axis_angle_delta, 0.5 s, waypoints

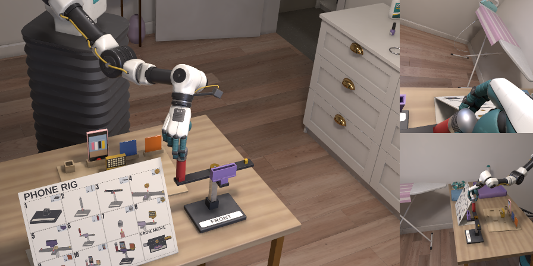R 590 -508 277, 1 1 -100, 14 -99 0, 29, tips 15 23 124, 24 68 125, 6 67 125, -10 43 56, -22 42 51. Base. Camera 1054 -1870 1373, -23 78 -58, 94 32 5

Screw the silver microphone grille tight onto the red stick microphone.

position: -0.1 -0.1 -0.2; rotation: -0.01 0.03 -1.00 18.1; gripper: 1.4; thumb: 0.0 1.2 -0.3; index: -0.1 -0.7 -0.1; middle: 0.0 -0.6 -0.2; ring: 0.0 0.0 0.0; little: 0.0 0.0 0.0
base: 0.0 0.0 0.0
